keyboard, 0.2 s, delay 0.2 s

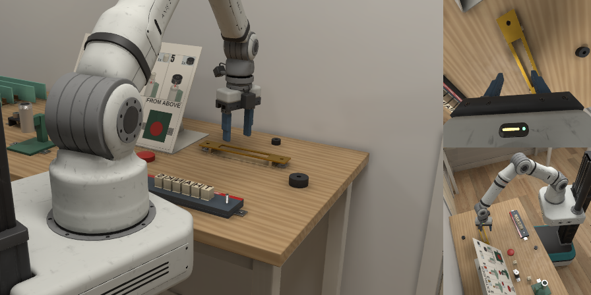R 47 439 1285, -1 100 1, 76 1 65, 60. Base. Camera 513, 1 35 94, 100 -2 0

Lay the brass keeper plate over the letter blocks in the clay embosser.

> d3 f8 w4 q3
